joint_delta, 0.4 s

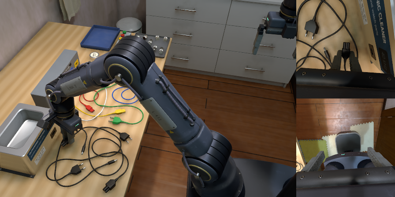R joints -56 26 -15 72 -8 96 42, 377 22 1224, 0 0 -100, 0 -100 0, 110. L joints 68 20 -8 88 -13 51 85, 148 669 933, -12 7 -99, 46 89 0, 19. Torso joints 531. Camera -342 304 1712, 68 11 -73, 16 -99 0

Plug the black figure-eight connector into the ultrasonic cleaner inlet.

L524494529509491477338481
